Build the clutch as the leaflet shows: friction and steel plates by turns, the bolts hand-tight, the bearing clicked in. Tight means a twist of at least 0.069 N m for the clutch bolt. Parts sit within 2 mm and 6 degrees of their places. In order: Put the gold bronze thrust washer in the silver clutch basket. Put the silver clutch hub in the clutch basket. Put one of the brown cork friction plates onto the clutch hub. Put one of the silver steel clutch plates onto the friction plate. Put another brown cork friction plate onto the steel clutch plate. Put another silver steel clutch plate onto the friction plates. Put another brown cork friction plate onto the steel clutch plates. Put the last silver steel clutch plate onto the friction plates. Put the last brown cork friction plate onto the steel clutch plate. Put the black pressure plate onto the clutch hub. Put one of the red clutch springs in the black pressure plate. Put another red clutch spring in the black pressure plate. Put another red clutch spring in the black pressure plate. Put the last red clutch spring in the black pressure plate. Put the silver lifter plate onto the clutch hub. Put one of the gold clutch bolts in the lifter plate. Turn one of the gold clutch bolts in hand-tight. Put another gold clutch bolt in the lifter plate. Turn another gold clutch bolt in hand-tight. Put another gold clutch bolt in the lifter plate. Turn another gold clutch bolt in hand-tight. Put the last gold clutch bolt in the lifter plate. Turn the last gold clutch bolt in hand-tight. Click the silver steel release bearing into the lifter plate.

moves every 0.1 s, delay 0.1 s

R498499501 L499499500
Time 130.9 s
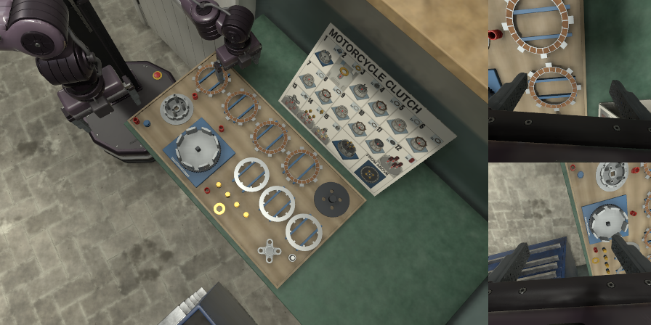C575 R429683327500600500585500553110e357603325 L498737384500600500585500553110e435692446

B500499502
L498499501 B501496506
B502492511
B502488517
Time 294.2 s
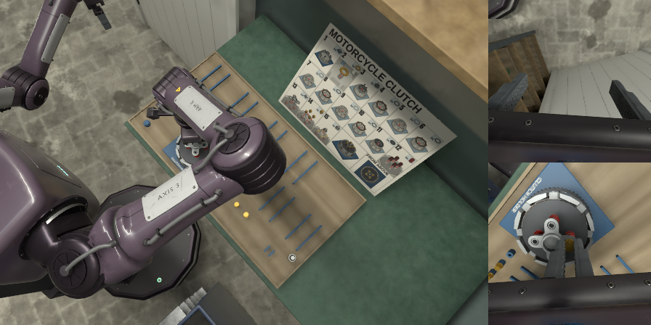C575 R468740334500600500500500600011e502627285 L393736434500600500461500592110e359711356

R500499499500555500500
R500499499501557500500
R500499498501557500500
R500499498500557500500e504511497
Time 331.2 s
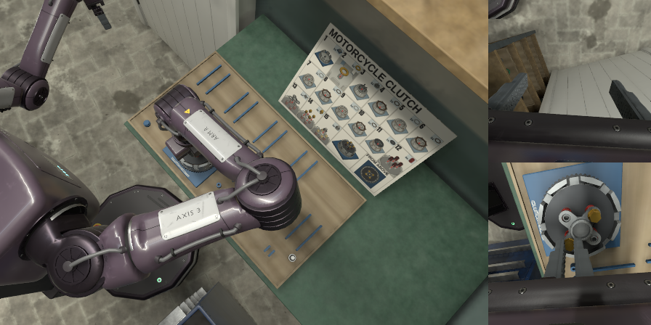C575 R468740322500600499590500543011e510638273 L393736434500600500461500592110e359711356

R499500499501557500500
R500499500500557500500
R500499500500557500500e502507498
R500500499501557500500
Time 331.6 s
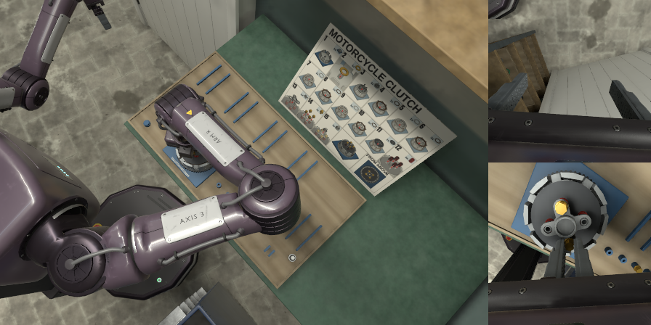C575 R468740322500600499591500459011e511641271 L393736434500600500461500592110e359712356

R499500499501557500500
R500500499500557500500e501507499
R500499499500557500500e499502502
R500499499500557500500e499497502
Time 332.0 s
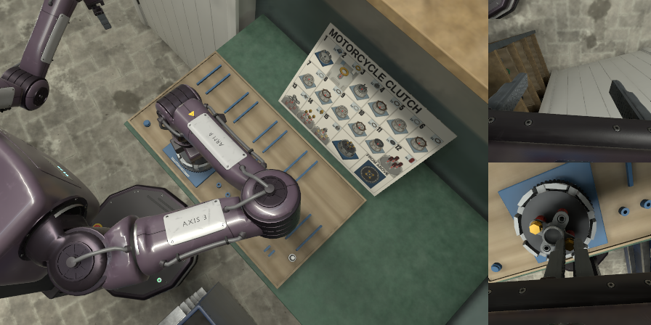C575 R468740322500600500537500407011e512644270 L393736434500600500461500592110e359711356

R499499499500557500500
R499499499500557500500e501504499
R500499499500557500500e499498502
R500499499500557500500e500496501
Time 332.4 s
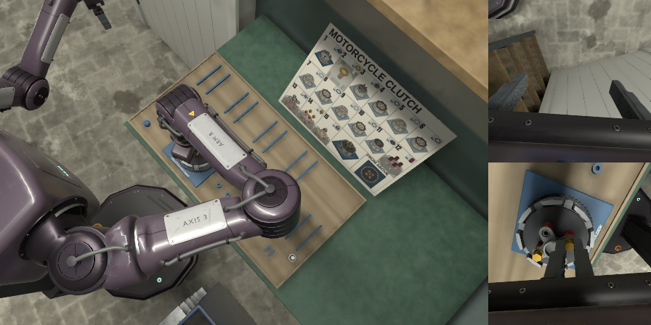C575 R468740322500600500443500417011e512644270 L393736434500600500461500592110e359711356

R500499499500557500500
R499499499500557500500e499501502
R499499499500557500500e499495503
R499499499501557500500
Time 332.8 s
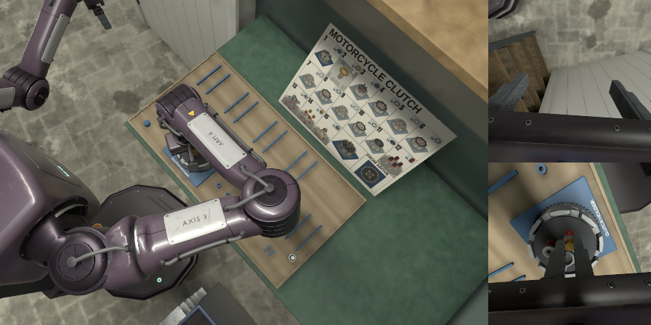C575 R468740323500600500400500490011e511643271 L393736434500600500461500592110e359711356

R499499499501553500514e501504498
R500499499500533500508
R500499499500511500500
hold
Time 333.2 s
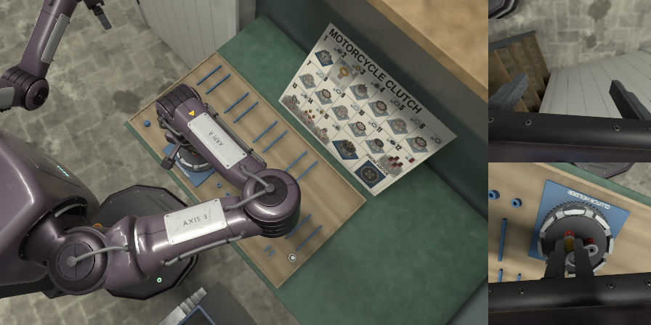C575 R468740323500600500408500540011e512644271 L393736434500600500461500592110e359711356

hold
hold
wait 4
R500500498
hold
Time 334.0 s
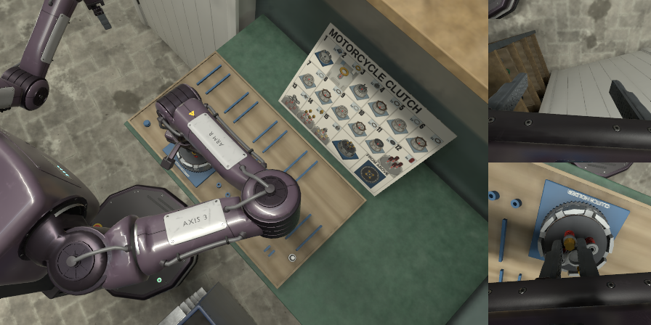C575 R468740322500600500408500540019e512644270 L393736434500600500461500592110e359711356

hold
hold
R500500499500476500500
R500500499500452500500
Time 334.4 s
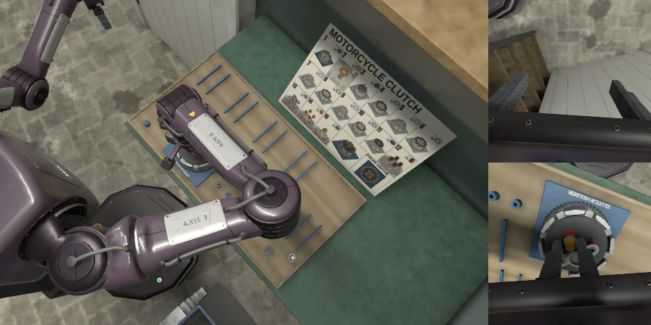C575 R468740322500600500406500535019e512644270 L393736434500600500461500592110e359711356

R499499500500444500500e498491505
R499499500500443500500
R499499499500443500500
R500499498500443500500e498491503
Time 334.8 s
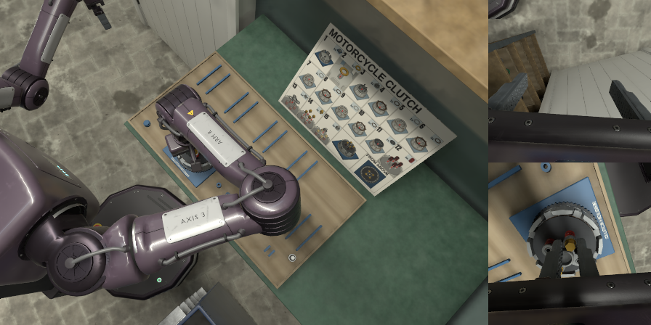C575 R468740322500600500412500453019e511641271 L393736434500600500461500592110e359711356

R500499498500443500500
R500499499500443500500
R499499499500443500500e497490505
R499499499500443500500
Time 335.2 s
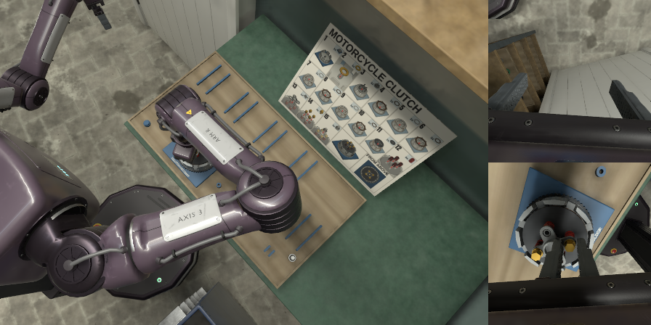C575 R468740322500600500480500402019e511638272 L393736434500600500461500592110e359711356

R500500499501443500500
R500500499501443500500e496489504
R500499499500443500500
R499499499500443500500
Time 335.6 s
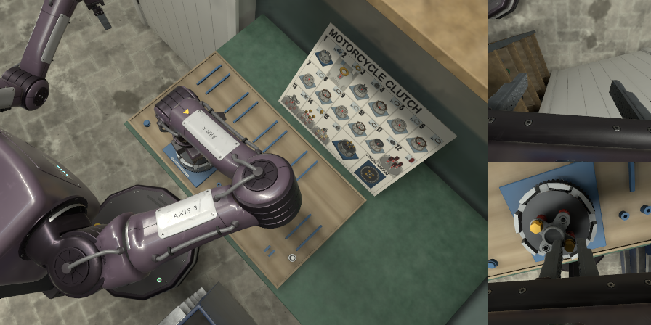C575 R468740322500600500562500421019e509633274 L393736434500600500461500592110e359711356

R500499499500443500500e500500501
R500499499500443500500
R500500499501444500500e500500500
R500500499501443500500e500502500
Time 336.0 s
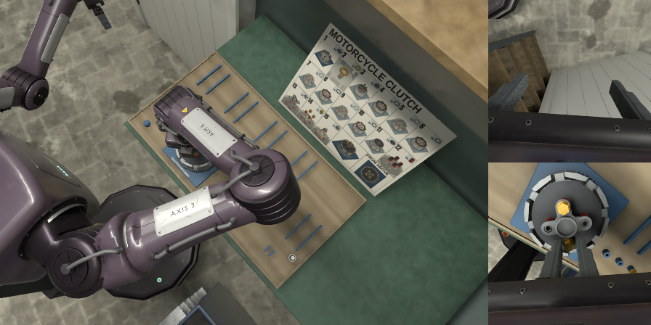C575 R468740322500600500600500508019e508631275 L393736434500600500461500592110e359711356

R500499499500443500500
R499499499500443500500e499500502
R499499499500443500500e500502501
R500500499500443500500
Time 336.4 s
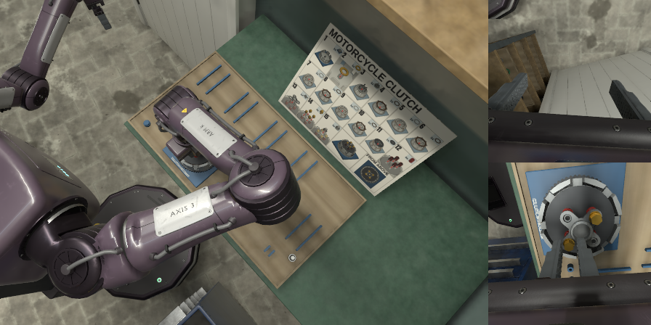C575 R468740322500600500558500581019e508631275 L393736434500600500461500592110e359711356

R500499499500443500500e501502500
R500499498500447500481
R500500499500468500500
R500499500501489500500
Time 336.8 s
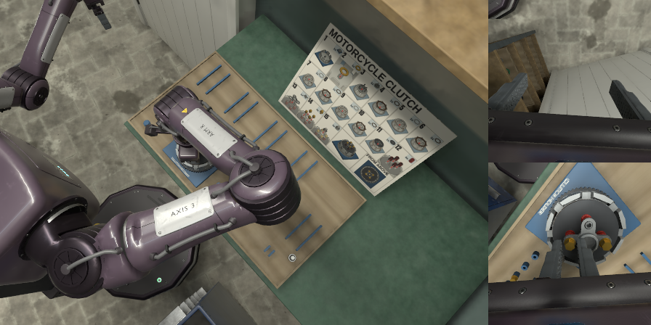C575 R468740322500600500493500600019e508631275 L393736434500600500461500592110e359711356

hold
R499500498500500500500
hold
R499500499500504500500
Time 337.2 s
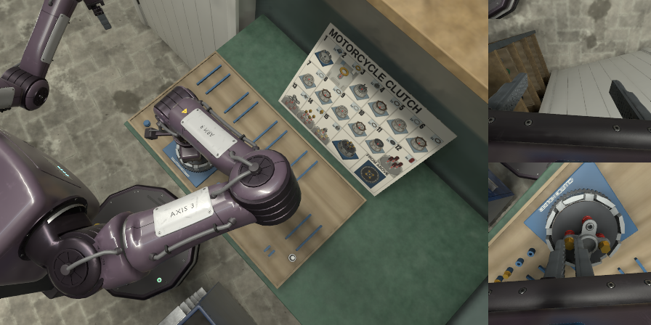C575 R468740322500600500489500599011e508630275 L393736434500600500461500592110e359711356

R499500499500524500500
R500500499500546500500
R500500499500555500500
R500500499500557500500
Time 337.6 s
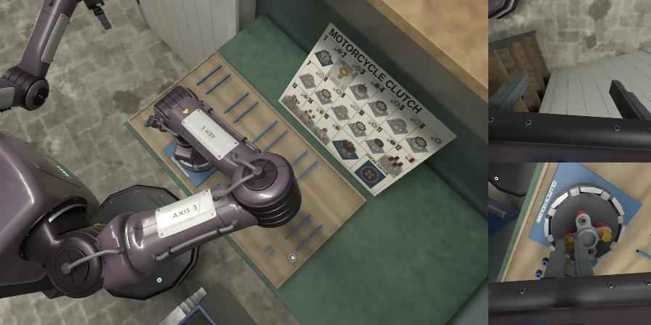C575 R468740322500600500535500594011e509633274 L393736434500600500461500592110e359711356

R499500499500557500500e502510499
R499500500500557500500
R500500500501557500500
R500500500501557500500e502509497
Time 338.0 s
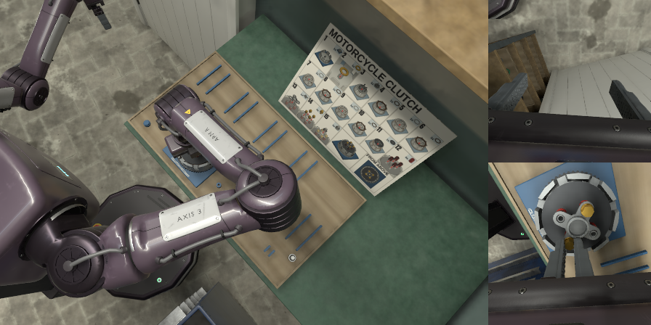C575 R468740322500600499594500533011e510637273 L393736434500600500461500592110e359711356

R500500500501557500500
R500500500500557500500
R500500500500557500500e501508499
R500500500501557500500
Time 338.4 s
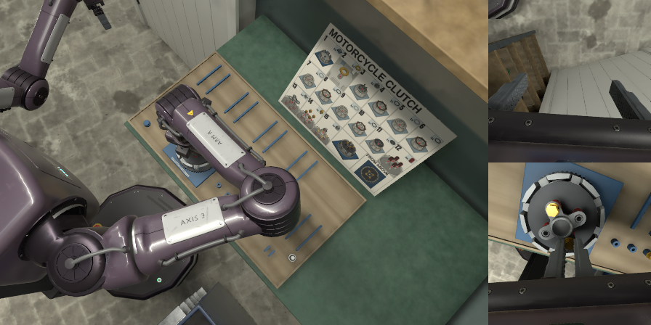C575 R468740322500600499586500449011e511642271 L393736434500600500461500592110e359711356

R500500500501557499500
R500500499500557500500e499501502
R501500499500557500500e499496502
R501500499500557500500
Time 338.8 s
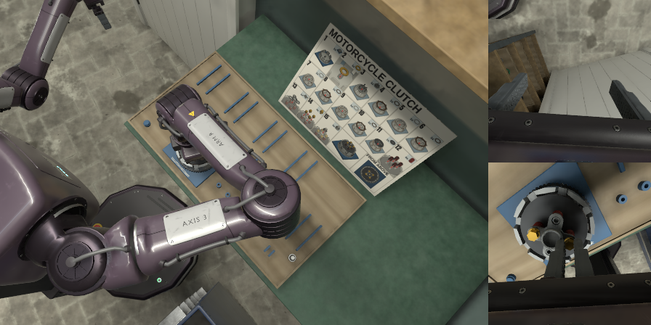C575 R468740322500600500517500401011e512644270 L393736434500600500461500592110e359711356

R500500499500557500500e500504500
R500500499500557500500e499494503
R500500499500557500500
R500500499500557500500
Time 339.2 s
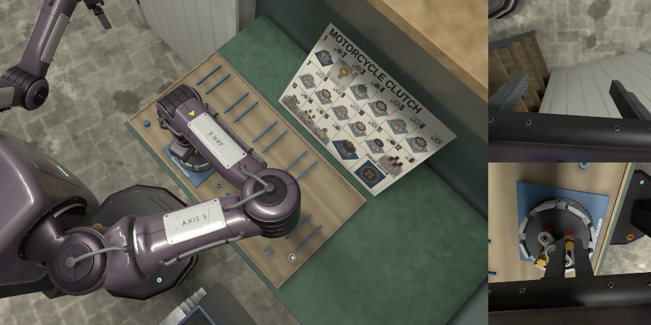C575 R468740322500600500435500424011e512643270 L393736434500600500461500592110e359711356

R500500499500557500500e499502501
R500500498500557500500e499495502
R500500498500557500500
R500500498500553500514e499505501
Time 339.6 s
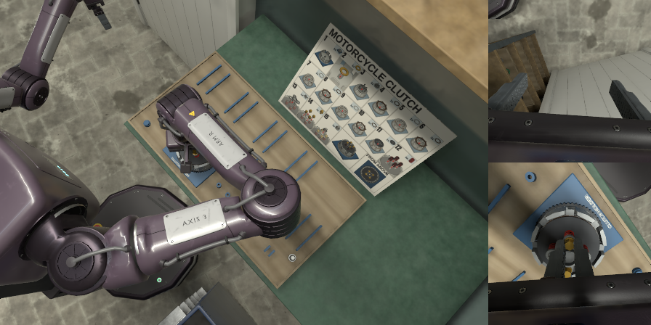C575 R468740323500600500400500501011e512644270 L393736434500600500461500592110e359711356

R500500498500533500508
hold
R499500499500502500500
R499499499
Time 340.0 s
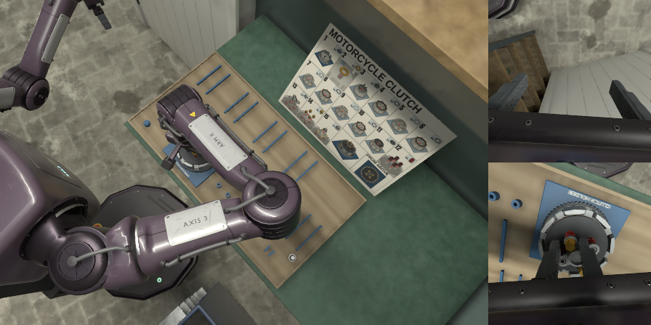C575 R468740322500600500409500541019e512645270 L393736434500600500461500592110e359712356

hold
hold
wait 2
R500500499500476500500
R500500499500453500500
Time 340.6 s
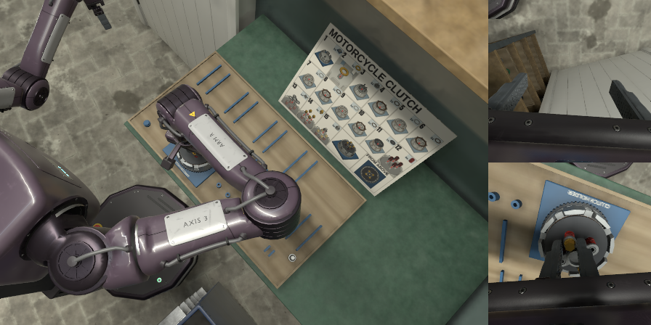C575 R468740322500600500407500536019e512645270 L393736434500600500461500592110e359712356

R499499499500446500500e498490505
R499499499500445500500
R499499499500445500500
R500499499501446500500
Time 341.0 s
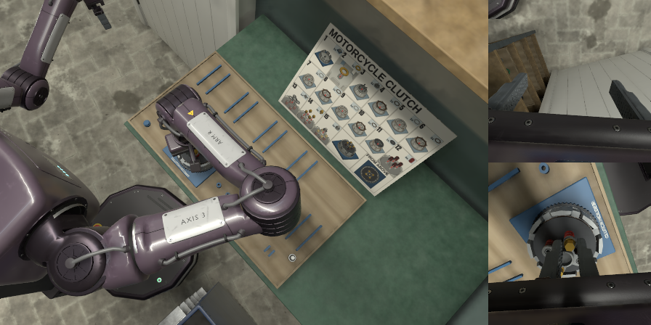C575 R468740322500600500410500456019e511642271 L393736434500600500461500592110e359711356

R500499499501446500500e497491504
R500500499500446499500
R499499499500445500500
R499499499500445500500e498491503
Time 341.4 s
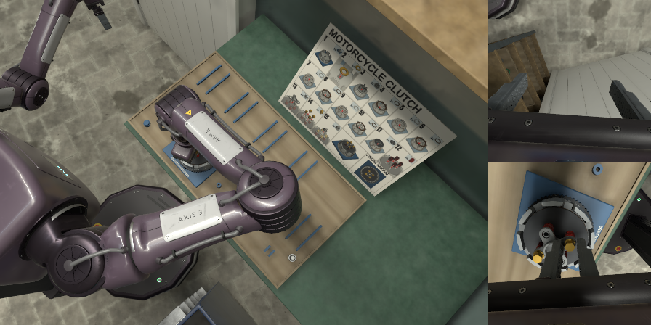C575 R468740322500600500472500404019e511638272 L393736434500600500461500592110e359711356

R499500499500445500500
R500499499500446500500e497490504
R500499499500446500500
R500499499500445500500e496489505
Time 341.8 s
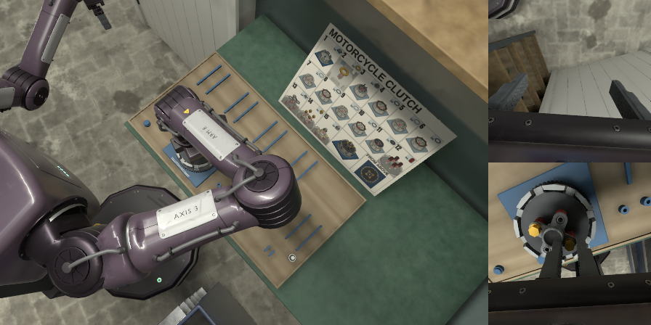C575 R468740322500600500553500415019e509634274 L393736434500600500461500592110e359711356

R500500499501445500500
R500499499501446500500e500501500
R500499499500445500500
R500500499500445500500
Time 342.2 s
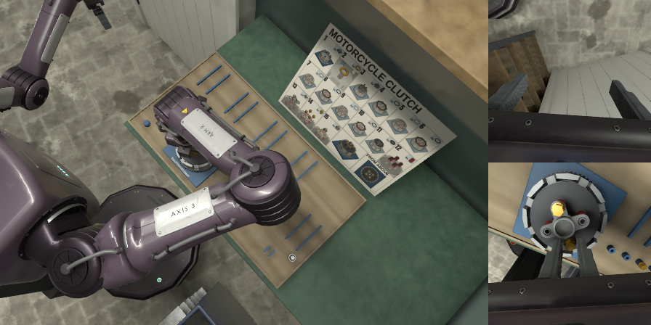C575 R468740322500600500598500483019e508631274 L393736434500600500461500592110e359711356

R499499499500445500500e500502501
R499499499500449500481
R500500499500469500500
R500499499501490500500
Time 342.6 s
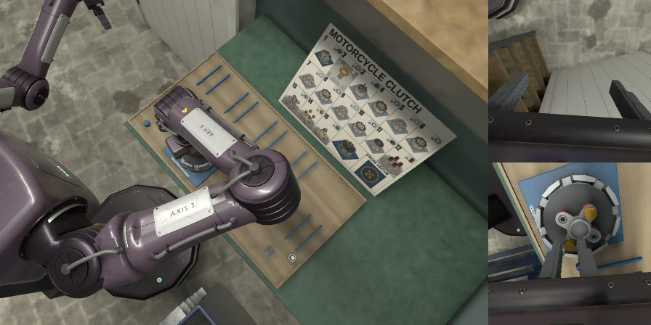C575 R468740323500600500581500558019e508631275 L393736434500600500461500592110e359711356

hold
R500500498500500500500
hold
R500500499500504500500
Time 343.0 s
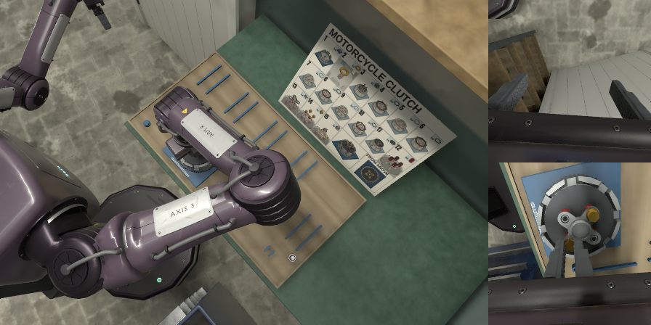C575 R468740322500600500581500559011e508631275 L393736434500600500461500592110e359711356

R500500499500523500500
R500500499500544500500
R500500499500553500500
R500500499500555500500e502509499
